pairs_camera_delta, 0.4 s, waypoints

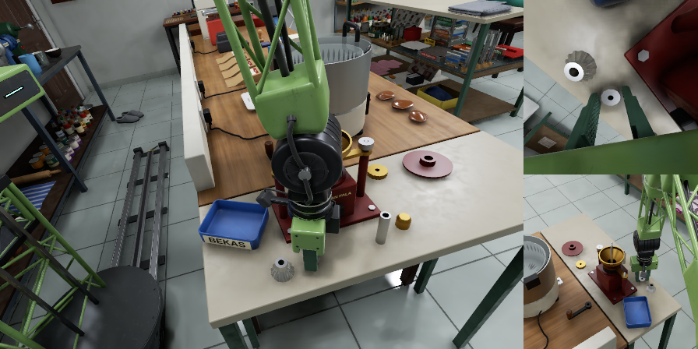R 93 155 513, 13 78 62, 22 -63 75, 36. Base. Camera 461, -13 -77 -62

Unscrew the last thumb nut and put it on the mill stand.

position x=-9 y=-83 z=-59 rotation rx=+3.5 ry=+19.3 rz=+15.4 | base forward=+0 left=+0 turn_left=+0.0
